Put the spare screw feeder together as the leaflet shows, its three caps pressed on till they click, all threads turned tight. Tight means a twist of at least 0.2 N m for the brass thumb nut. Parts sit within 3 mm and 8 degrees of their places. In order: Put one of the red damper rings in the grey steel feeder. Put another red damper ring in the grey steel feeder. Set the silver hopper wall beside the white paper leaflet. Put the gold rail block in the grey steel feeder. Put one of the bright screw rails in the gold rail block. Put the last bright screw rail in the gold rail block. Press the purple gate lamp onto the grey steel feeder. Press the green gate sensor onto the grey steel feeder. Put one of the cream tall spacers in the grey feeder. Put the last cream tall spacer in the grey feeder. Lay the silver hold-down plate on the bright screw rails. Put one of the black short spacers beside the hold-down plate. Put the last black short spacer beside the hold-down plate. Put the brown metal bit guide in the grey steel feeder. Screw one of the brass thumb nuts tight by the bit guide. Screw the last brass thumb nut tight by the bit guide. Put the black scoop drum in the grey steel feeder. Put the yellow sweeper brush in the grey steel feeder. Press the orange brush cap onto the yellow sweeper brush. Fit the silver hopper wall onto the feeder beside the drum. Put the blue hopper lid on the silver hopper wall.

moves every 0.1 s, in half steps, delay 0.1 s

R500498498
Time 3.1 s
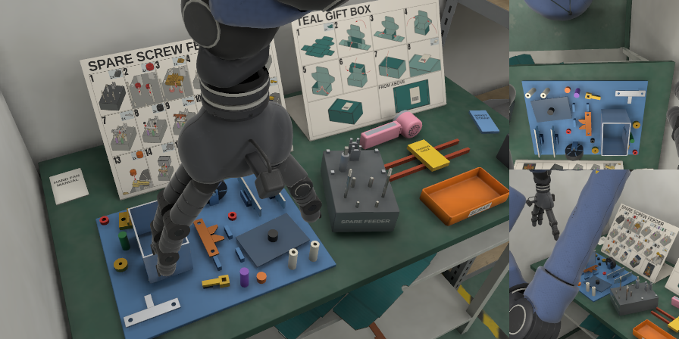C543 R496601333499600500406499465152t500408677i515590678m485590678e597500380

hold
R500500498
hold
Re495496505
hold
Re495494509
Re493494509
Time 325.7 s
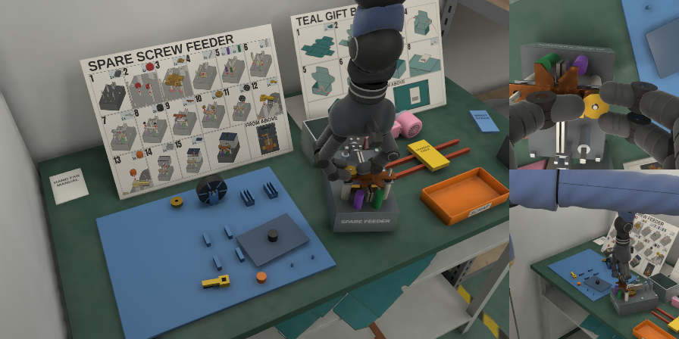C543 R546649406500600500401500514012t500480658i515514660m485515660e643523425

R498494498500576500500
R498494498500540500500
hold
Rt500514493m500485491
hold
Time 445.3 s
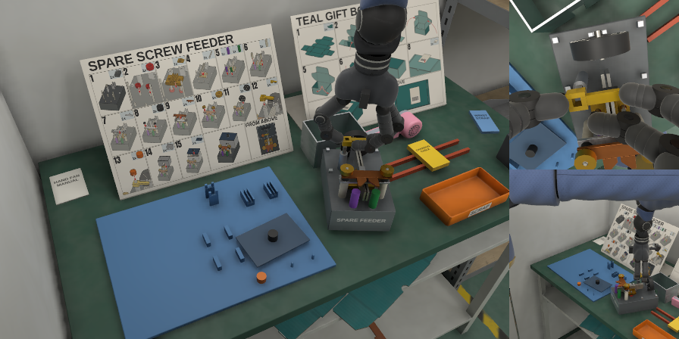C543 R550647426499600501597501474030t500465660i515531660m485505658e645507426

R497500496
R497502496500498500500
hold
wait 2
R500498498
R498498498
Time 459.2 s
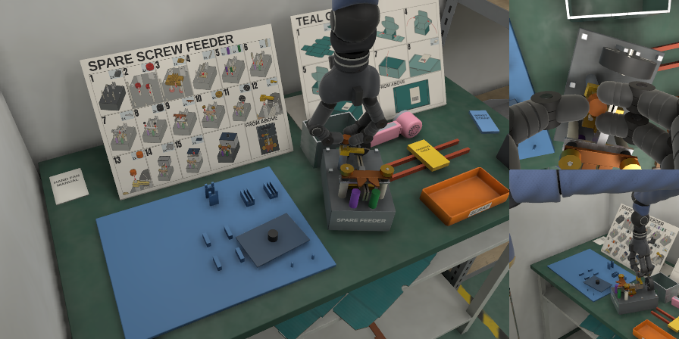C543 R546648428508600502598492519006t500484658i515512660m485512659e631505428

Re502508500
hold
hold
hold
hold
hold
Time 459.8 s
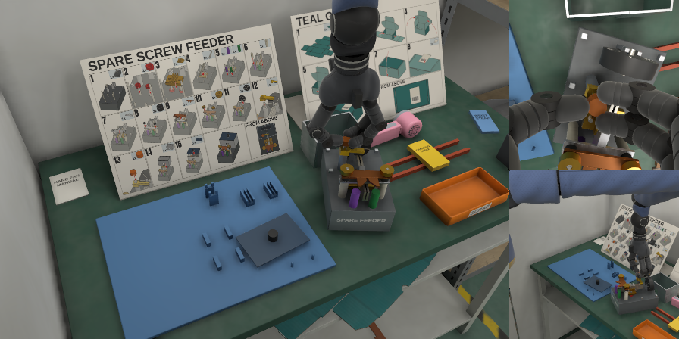C543 R546648428508600502598492519006t500484658i515512660m485512659e631505428

hold
R497498496502500502500
R497500494
R499500494500500502500
R499498496
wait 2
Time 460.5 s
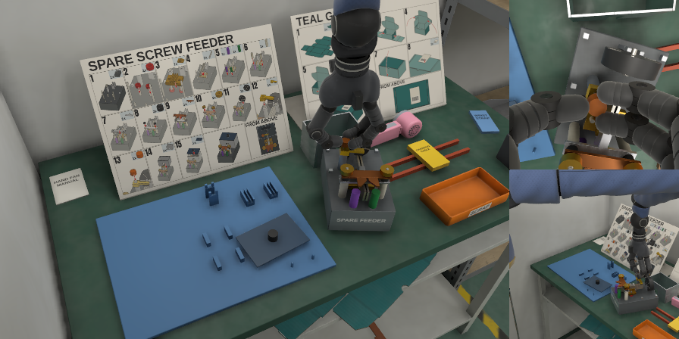C543 R546648427507600503598493519006t500484658i515512660m485512659e632506428

hold
R500498498
R500500498500500502500
hold
R501500496
R499502496
R499504496
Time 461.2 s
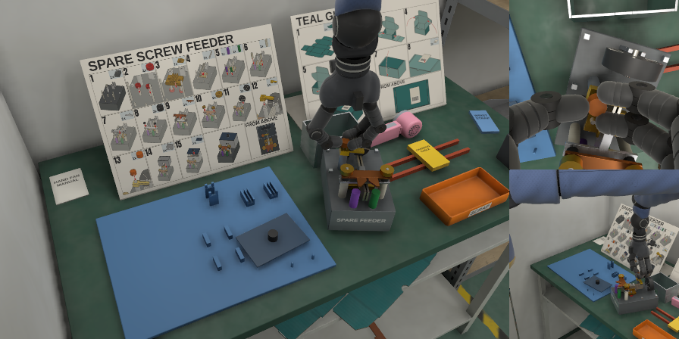C543 R546649427506600503598494519006t500484658i515512660m485512659e632506428

R500504498
hold
hold
R502496498
R502492498
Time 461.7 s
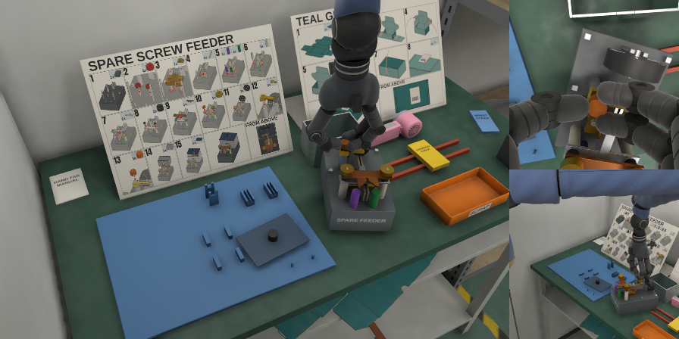C543 R545650427506600503598494519006t500484658i515511659m485512659e632507428

R501490496
R501488496
hold
hold
hold
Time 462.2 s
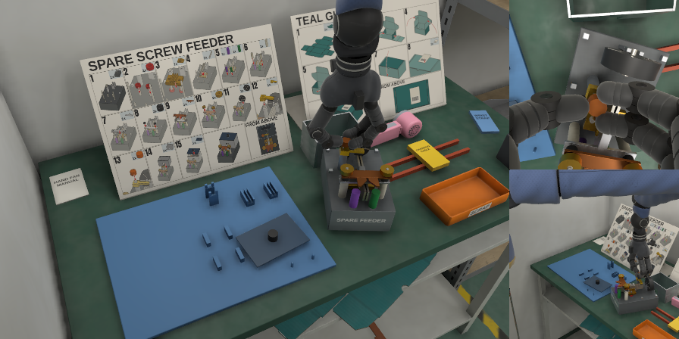C543 R546648427506600503598494519006t500484658i515512660m485512659e633506428

R498498498500500502500
R497498496501500506500
R501498496
R502500498500500502500
R500502498
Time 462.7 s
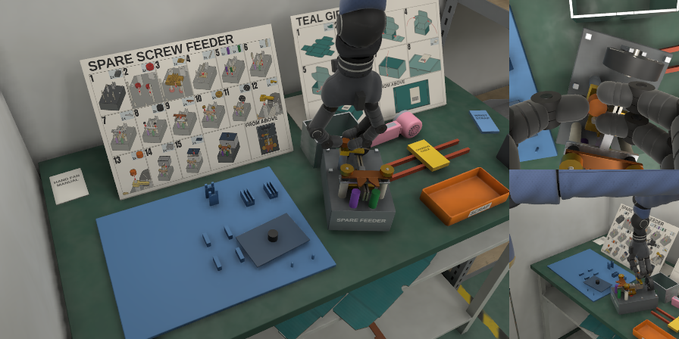C543 R545649427503600503598496519006t500484658i515512660m485512659e635507428

R499502496
R499502496
R500504498
hold
R502500498
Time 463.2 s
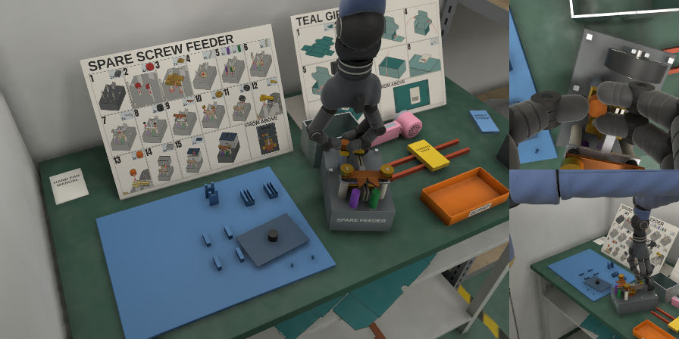C543 R545650427503600503598497519005t500484658i515511659m485512659e635507428

hold
hold
R502496498
R502492498t500504499i500497499m500498500
R499490496
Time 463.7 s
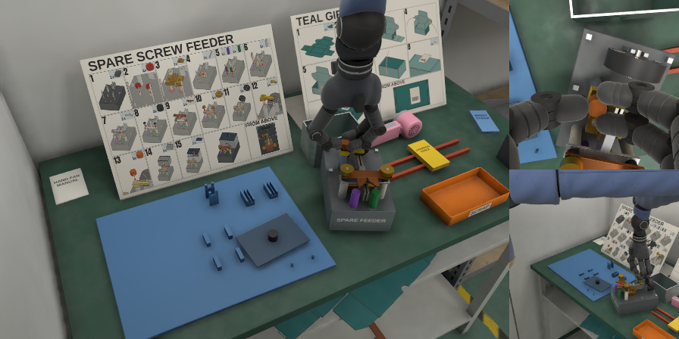C543 R546649427503600503598497519006t500484658i515512660m485512659e635507428

R499488496
hold
hold
hold
R500496498496500501500
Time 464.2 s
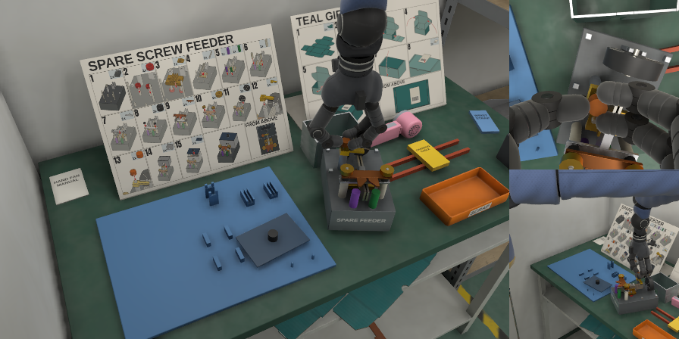C543 R545648427503600503598497519005t500484658i515512660m485513660e636507428

R502496498494500501500
hold
R499498496
R499500496
R500502498
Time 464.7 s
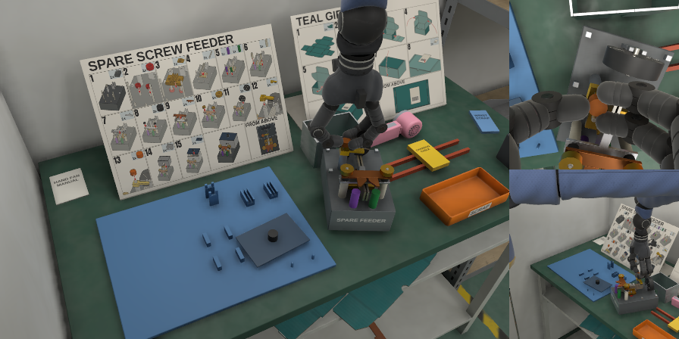C543 R546648427503600500598497519005t500484658i515512660m485513660e636507427

R500504498
R500504498
hold
R500498498500500502500
hold
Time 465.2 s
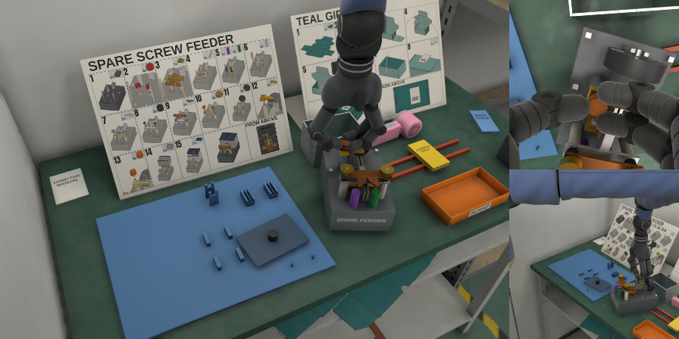C543 R546650427502600500598498519005t500484658i515512660m485513660e636508427

hold
R499500496t500504497i500496498m500496498
R499504496500500502500t500506497i500495498m500495498
R500506498
R500508498t500507497i500494497m500495498
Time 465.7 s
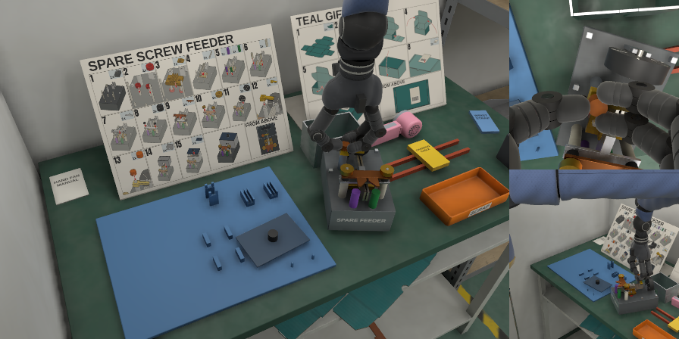C543 R546651427501600500598499519004t500485658i515511660m485512659e637508427

R500508498
R500510498t500506497
R500510498
R500512498
hold
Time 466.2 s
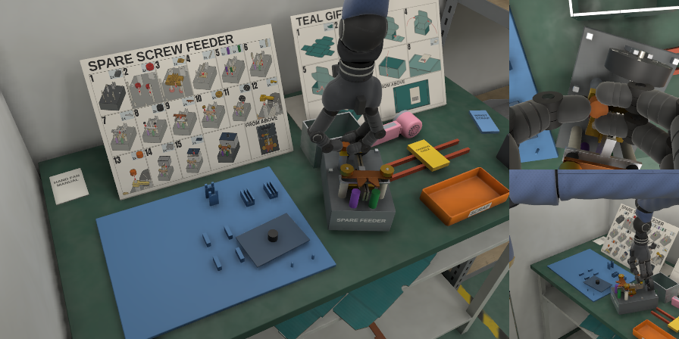C543 R546652427501600500598499519003t500486657i515511658m485512658e637509427

hold
R500506498
R500500498
R499494496
R499490496
R499490496
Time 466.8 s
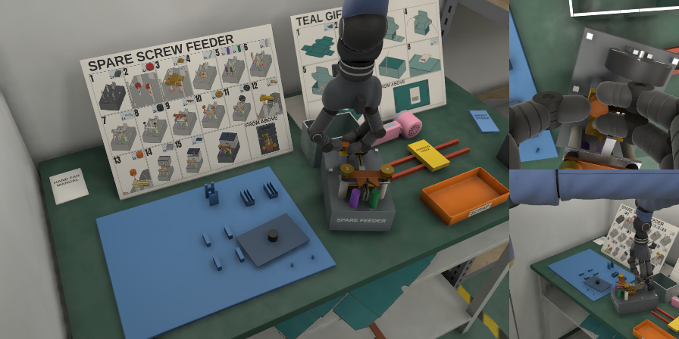C543 R546651427501600500598499519004t500485657i515511659m485512660e637509427

hold
Ri500493497m500494497
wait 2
Rt500504498i500496498m500496498
Rt500501500i500500499m500499500
Rt500499500i500502500m500501500
R500494498t500497500i500503500m500503500
Rt500497499i500503499m500503499
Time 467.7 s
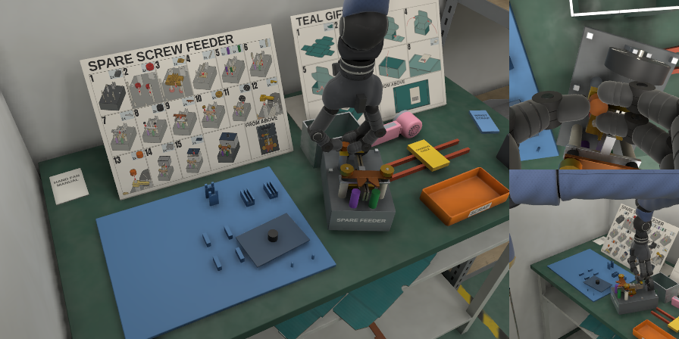C543 R545651427501600500598499519007t500484659i515513661m485513661e637508427

hold
Rm500502499
hold
R499492496
R499480496e500490502
R502464498i500501500e508480499
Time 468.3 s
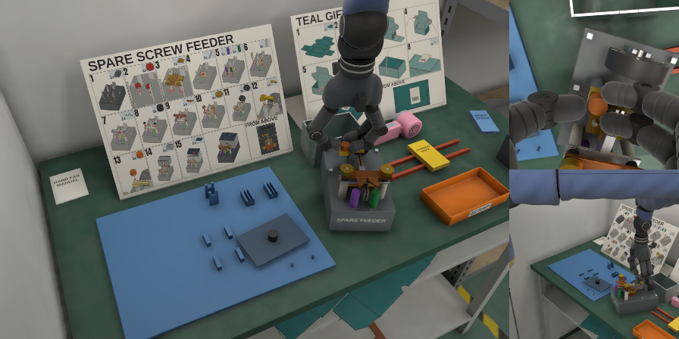C543 R545650427501600500598499519012t500481658i515516660m485517659e638507427

R502450498t500500501m500500501
R501444506i500501500
R498442529500496500500
R498452557500490500500
R497472583500486500500
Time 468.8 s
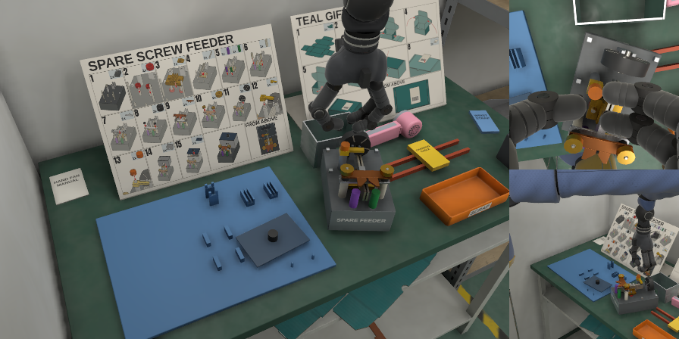C543 R545636432500600500598500521013t500481658i515517660m485517660e642501426

R499492597500486500500
R497504601500488502500e478500503
R498522587502492502500e474504505
R499546555
R501562524
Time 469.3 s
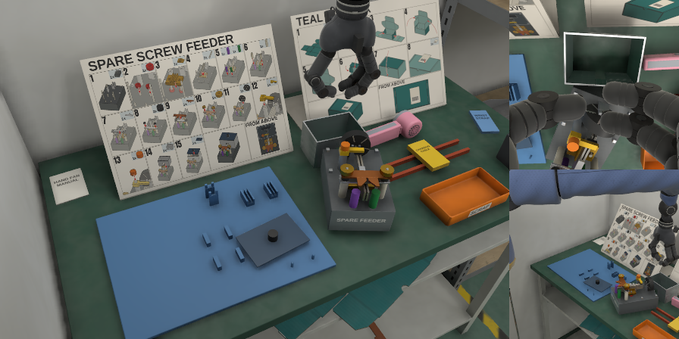C543 R545638458499600499595501531013t500481658i515517660m485517660e636502427

R501566504
R500552498
R501538496
R501524494
R499508496
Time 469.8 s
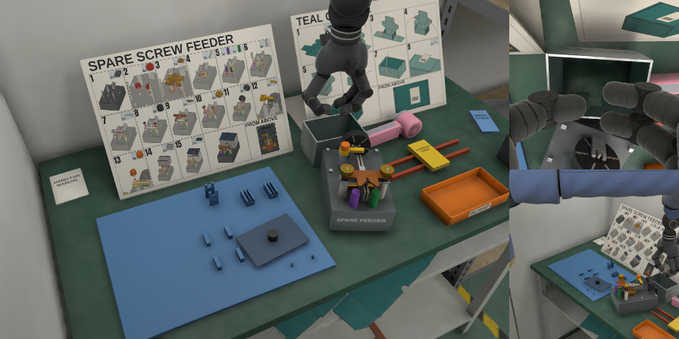C543 R545653460500600500595500531013t500481658i515517660m485517660e632509428

R499500496
hold
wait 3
R501496496
hold
hold
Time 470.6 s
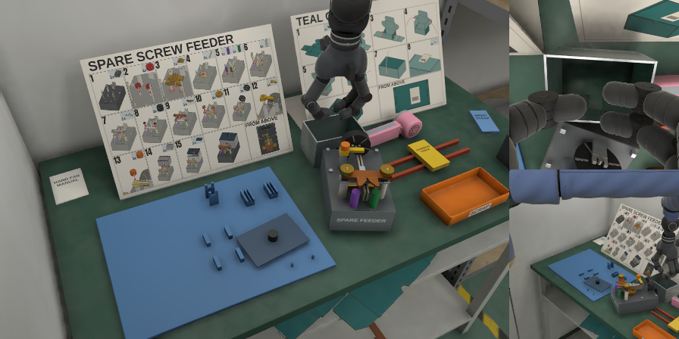C543 R545654460499600501595500531013t500481658i515517660m485517660e632509428

Rt500497500i500503500m500503500
Rt500489500i500512500m500512500
Rt500482502i500520504m500520503
Rt500482510i500525517m500525516
Rt500476517i500526517m500526517
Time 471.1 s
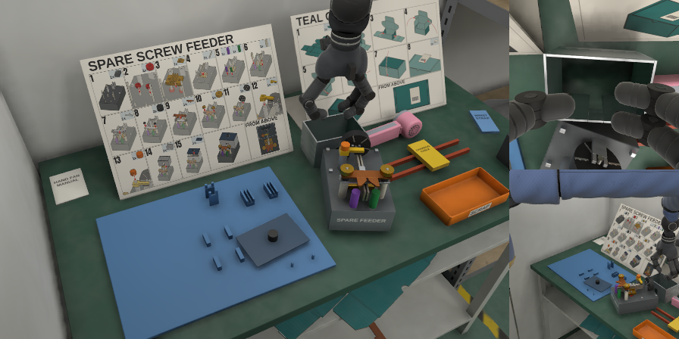C543 R545654460499600501595500531050t500465662i515537667m485536667e632509428

Rt500472514i500526511m500526511
Rt500471507i500522503m500521503
Rt500472501i500523500m500523500
Rt500481500i500518500m500519500
hold
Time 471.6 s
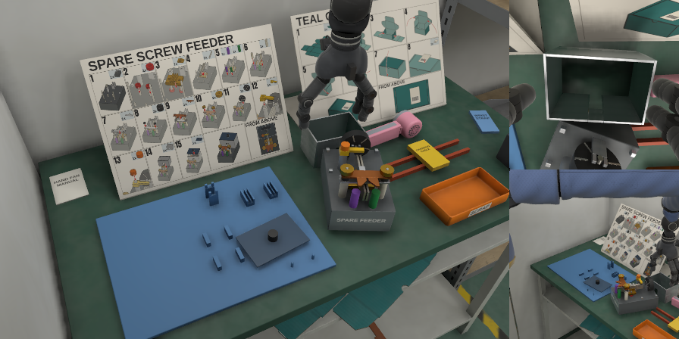C543 R545654460499600501595500531130t500422677i515574678m485575678e632509428

hold
Rt500499500
Rt500501500
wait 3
Rt500499500
R502498498
hold
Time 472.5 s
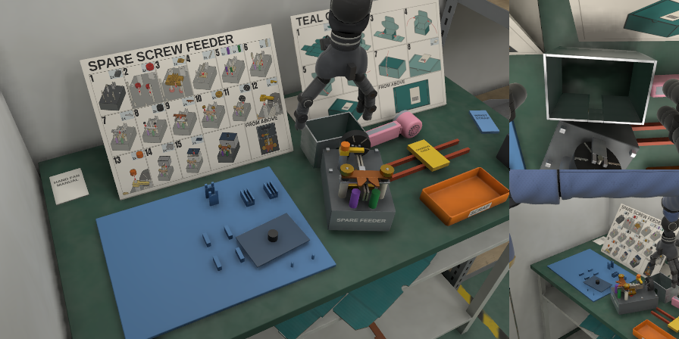C543 R545654460499600501595500531138t500419677i515579678m485579678e632509428

hold
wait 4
R499498496
R503506496
R508514497
R506520497
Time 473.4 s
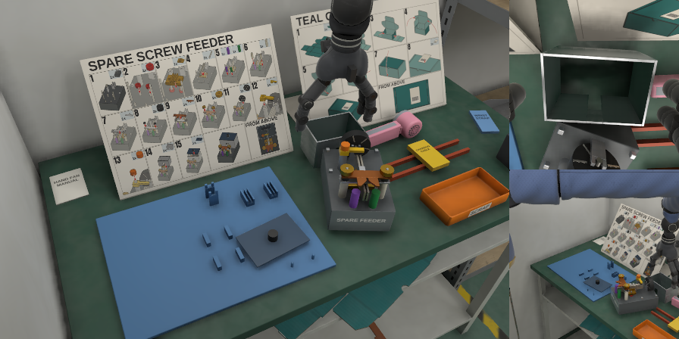C543 R546656460500600500595500531138t500419677i515579678m485579678e632510428

R502524498
R500520498500500500500
R500514498
hold
hold
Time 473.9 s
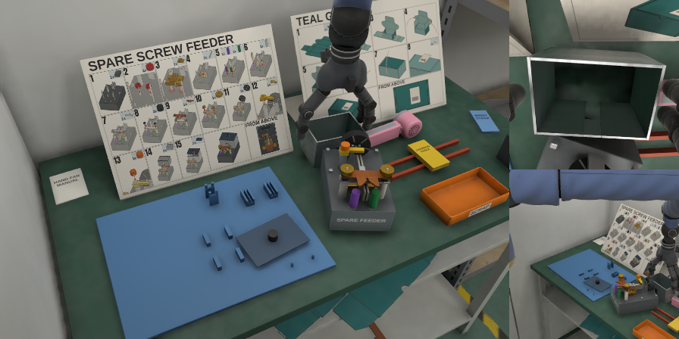C543 R546662460500600500595500531138t500419677i515579678m485579678e631513428

hold
hold
R499498496t500504500i500498500m500497500
Rt500512500i500489500m500489500
Rt500512500m500488500
Rt500503501i500501500m500501500
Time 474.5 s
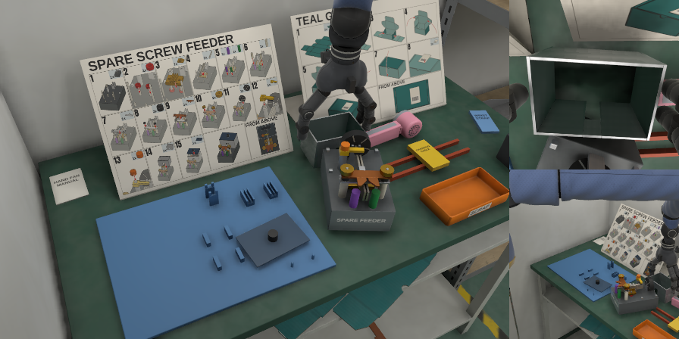C543 R546662460500600500595500531123t500427677i515572678m485572678e631513428

Rt500500501i500500501m500499501
Rt500506502i500495501m500494501
Rt500513501i500488501m500488501
Rt500513501m500489501
Rt500513501i500489501m500488501
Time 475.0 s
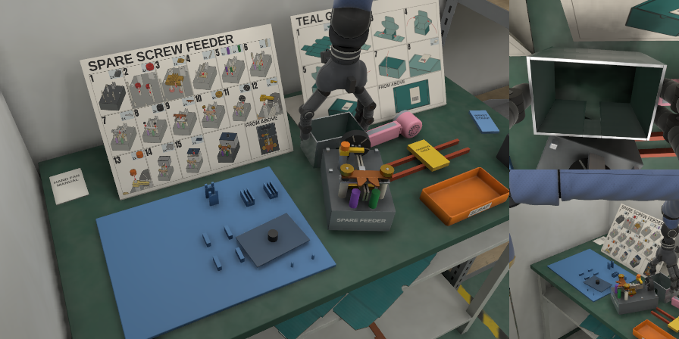C543 R546662460499600500595500531118t500429678i515570679m485570679e631513428

hold
Rt500513501
R500496498
hold
R500494498
R500486498
R500472498
R501456496e502478502
R501442496
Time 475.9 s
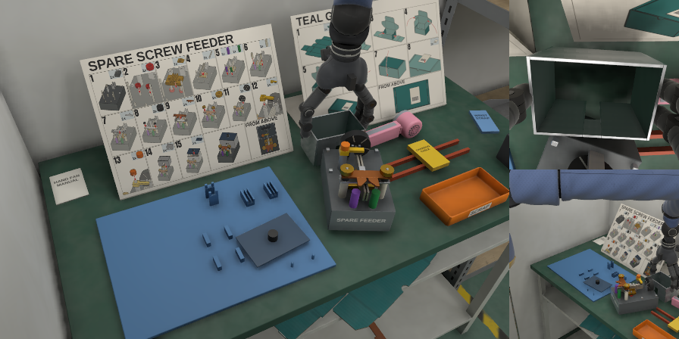C543 R546658460499600500595501531118t500430678i515570679m485570679e632510428

R499426496
R499416496
R500406498
R499398496
R500398488498504498500e515458494
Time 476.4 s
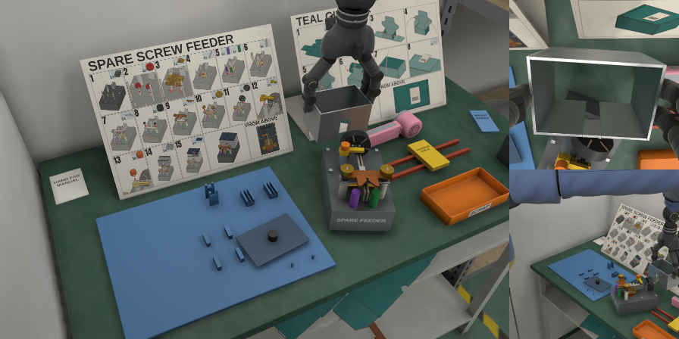C543 R546637460499600501595501531118t500430678i515570679m485570679e640500427

R503406479500510498500
R510434456500520500500
R519466433498530500500
R522486424498534500500
R522496424500532500500
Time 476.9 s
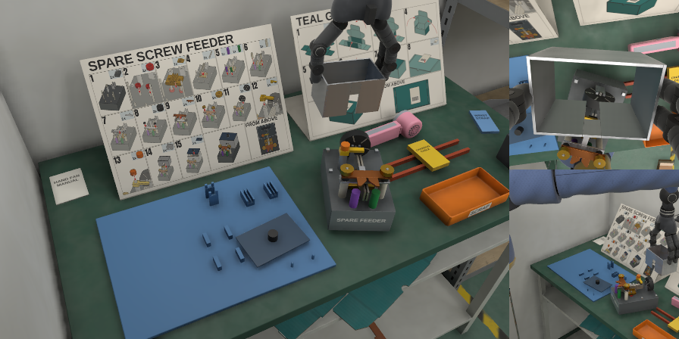C543 R550620449498600501599501513118t500429678i515570679m485570679e650496424

R520512423500522500500e526508495
R518524427498512500500
R512538452
R506548481
R499540496
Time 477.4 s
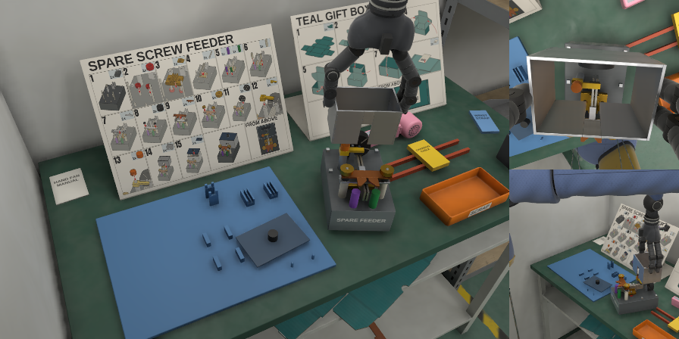C543 R554628432498600501600502498118t500429678i515570679m485570679e654500423

R500528498500500500500
R500512498
R499500496
hold
hold
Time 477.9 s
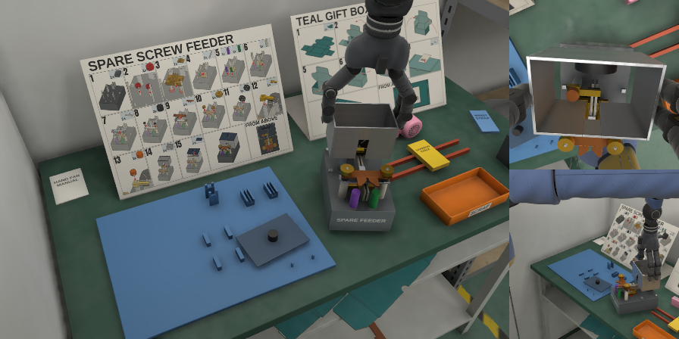C543 R554634433498600501600502498118t500429678i515570679m485570679e653502423

hold
R502498498
R502502498500502500500
R500506498
R500510498
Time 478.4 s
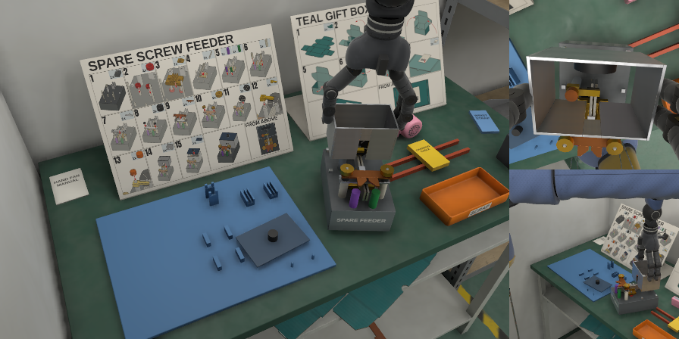C543 R554635433498600501600502498118t500429678i515570679m485570679e653502424

R499514496
R499516496
R500514498500500500500
R500512498
R499508496
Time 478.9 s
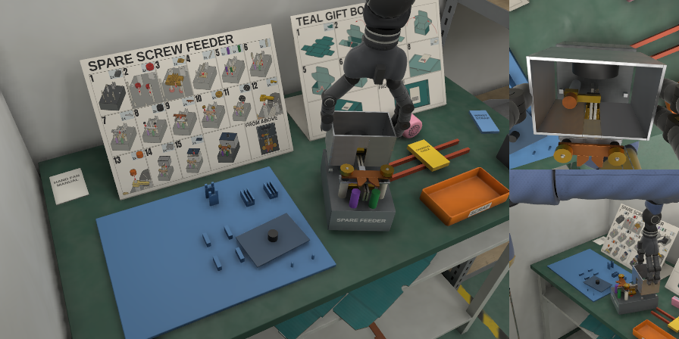C543 R554640433499600500600501498118t500429678i515570679m485570679e651505424

R501504496
R502500498
R500500498
Re492498501
R499498496
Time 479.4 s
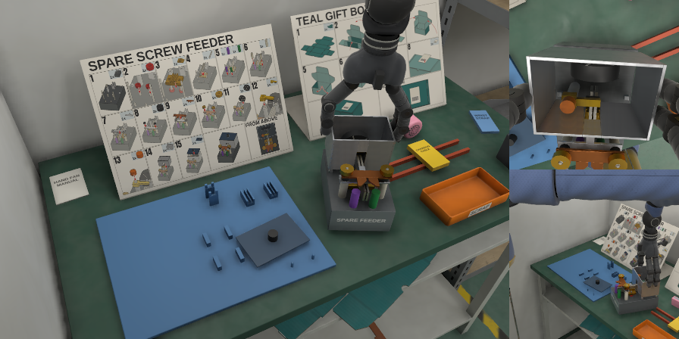C543 R554642433499600500600501498118t500429678i515570679m485570679e650505424

hold
hold
hold
R500496498
R500500498498500498500
hold
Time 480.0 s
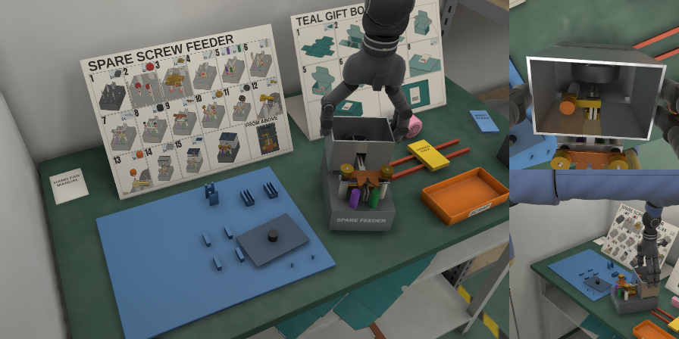C543 R554643433499600500600501497118t500429678i515570679m485570679e650505424

R499498496500500500500
R499498496
R499500496
R499502496
R499502496
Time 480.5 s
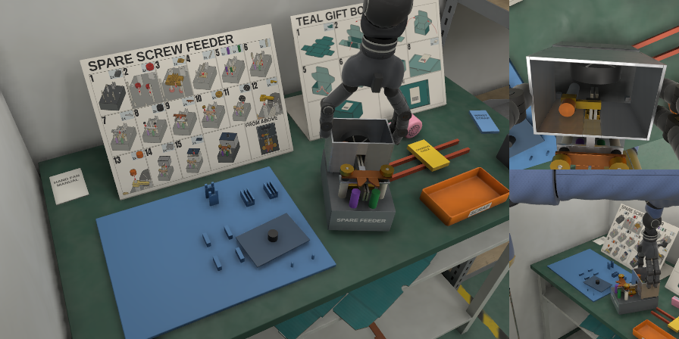C543 R554644433499600500600501497118t500429678i515570679m485570679e649506425

R500500498
hold
hold
hold
R499498496
R499502496
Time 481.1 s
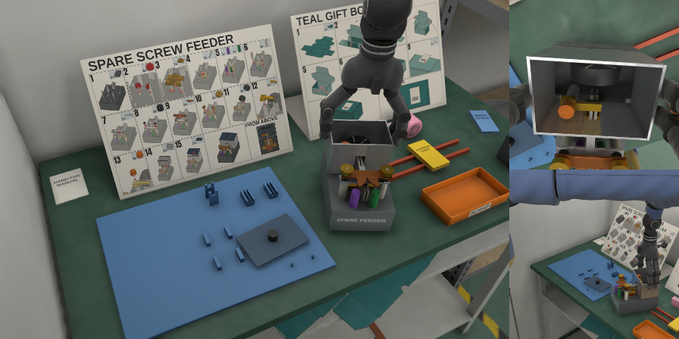C543 R554645433499600500600501497118t500429678i515570679m485570679e649506425

R500502498
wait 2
R499498496t500510501i500492501m500491501
Rt500503500i500497500m500497500
Rt500499500i500501500m500501500
Rt500498500i500502500m500502500
Rt500497500i500503500m500503500
Ri500503500m500503500
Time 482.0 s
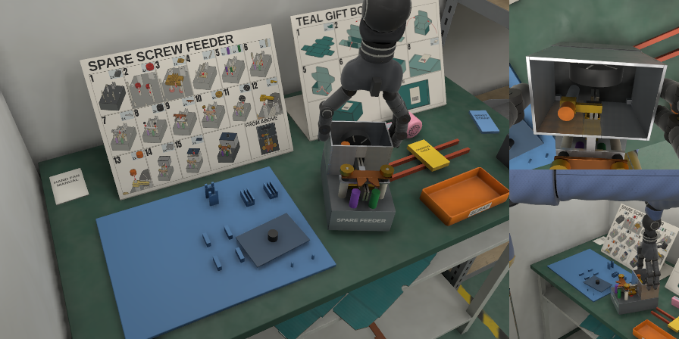C543 R554646433499600500600501498125t500426677i515573679m485573678e649507425

Rt500497500i500502500m500502500
hold
R502494498m500501500
R502484498i500501500
R500472498t500500499i500501499
R499458496
R499452496e508478497
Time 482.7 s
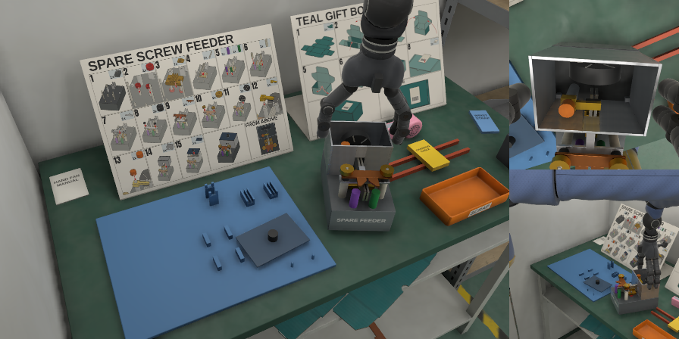C543 R554642433499600500600501497129t500424677i515575678m485575679e651505424

R499468496t500499500i500501500m500501500
hold
R500496498
hold
R497496496t500505500i500496500m500497500
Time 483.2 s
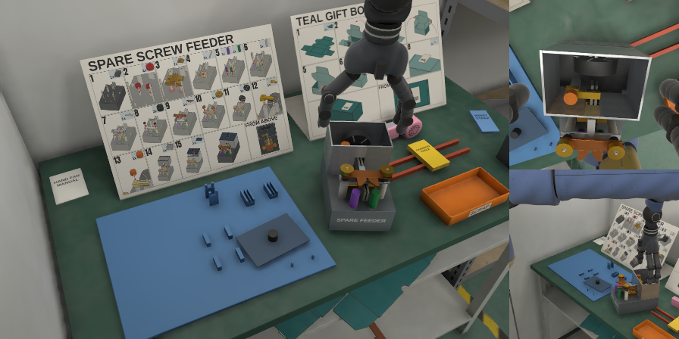C543 R554637433499600500600501497131t500423677i515576678m485575679e651502424

R493488491t500513500i500488500m500489500
R488478483502498500500i500488500
R474476473502494500500t500508500i500488500m500489500
R460480461500490500500t500504500i500488500m500489500
R449486448500486498500t500504500i500488500m500489500
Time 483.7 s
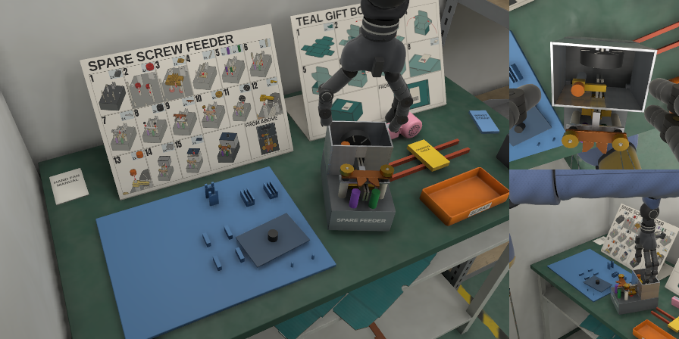C543 R550633429499600500600501501104t500436677i515561678m485563678e647501425

R439488440500480498500t500506500i500488500m500489500e435490515
R430490431500476500500t500508500i500488495m500489498e425490514
R425494425500476500500t500509500i500488490m500488493
R423502424500476500500t500509500i500487484m500488488
R423508426500476500500t500509497i500489487m500487484
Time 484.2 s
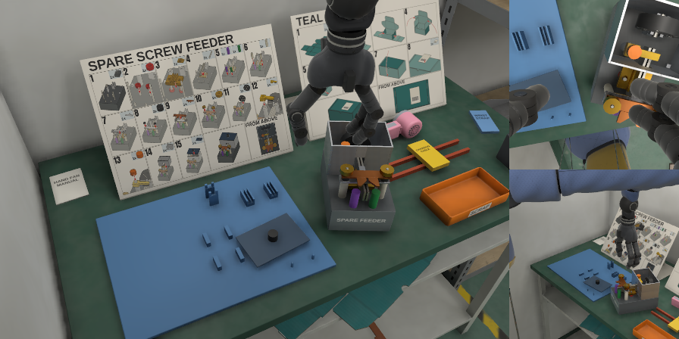C543 R531631411500600501598500521073t500446677i515540670m485543674e624499429

R430524429498476500500t500512490i500490493m500489489e408516504
R435542434498474500500t500512485i500490498m500490494e411524502
R442560443500474502500t500512486i500494500m500491499
R453576454500476502500t500509492i500495500m500495500
R469582466500480502500t500507497m500496500e443550494
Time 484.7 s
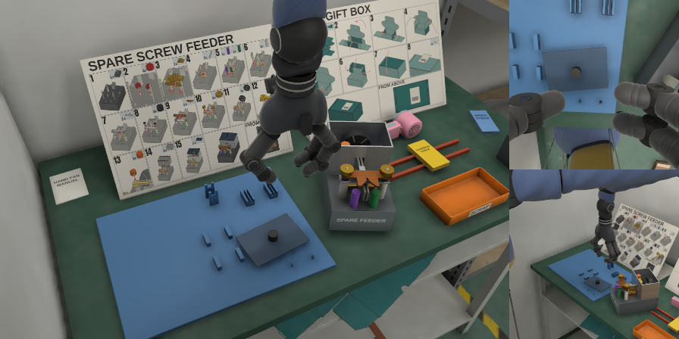C543 R513644394500600500590500544038t500465660i515526660m485526660e598508429

R481582478500484502500t500505499
R490572487500492502500t500505500
R497562492500498502500t500505500
R499544496t500504500
R500530498
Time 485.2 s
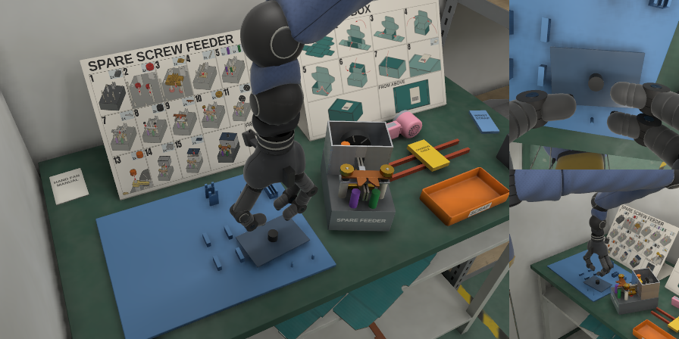C543 R508664390500600500585500553028t500474659i515524660m485523660e590519427

R500514498
R500502498
hold
hold
R500506498
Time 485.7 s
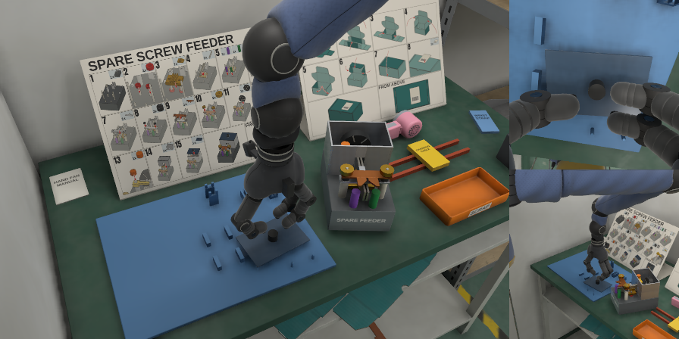C543 R508667390500600500585500553026t500475659i515524660m485523660e590521427

R500516498
R499524496
R499526496
R499524496
R500520498e492510497
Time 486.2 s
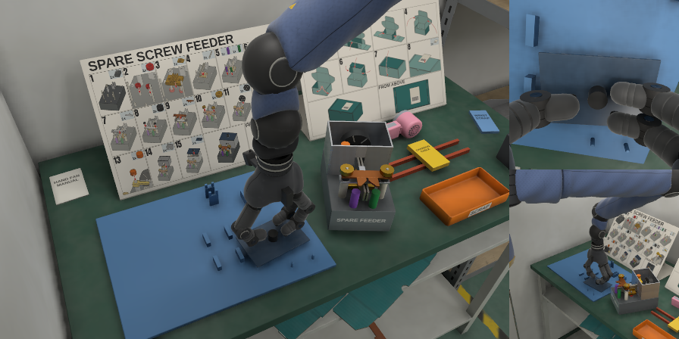C543 R508674390500600500585500552026t500475659i515524660m485523660e589525426

R502516498e492508497
R502510498e500512498
hold
hold
hold
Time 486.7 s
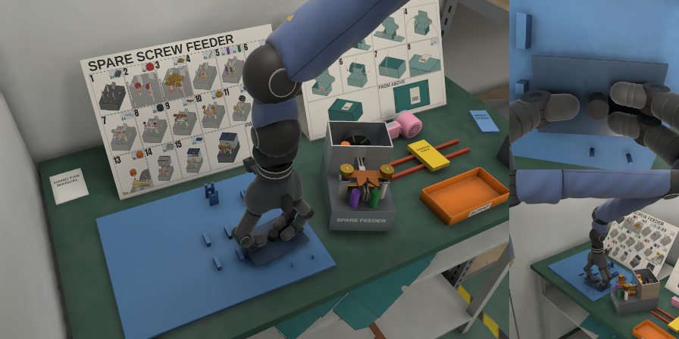C543 R508677390500600500585500553026t500475659i515524660m485523660e588526426

Rt500504500i500495500m500495500
hold
Rt500504500i500495500m500495500
Rt500503500i500495500m500495500
Rt500503500i500495500m500495500
Rt500503500i500495500m500495500
